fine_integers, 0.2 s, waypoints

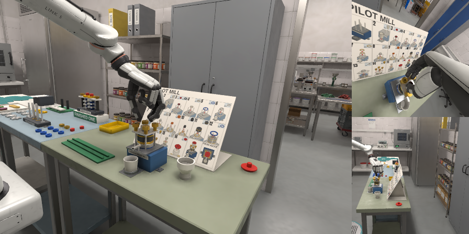R 538 -125 186, 0 0 -100, 68 -74 0, 21, tips 14 46 175, 34 86 176, 8 91 178, -14 61 79, -32 59 73. Base. Camera 3 -630 371, 80 55 -25, 57 -82 5
53825,-12532,18587,29251,11390,47,2108,1384,4619,17471,3373,8572,17592,848,9143,17778,-1385,6051,7940,-3249,5937,7252,0,0,0

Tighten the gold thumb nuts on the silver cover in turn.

51841,-14618,18738,29354,11154,36,2655,1984,4219,17671,3373,8972,17792,846,9165,17774,-1385,5751,8940,-3049,5637,8052,25,-6,2
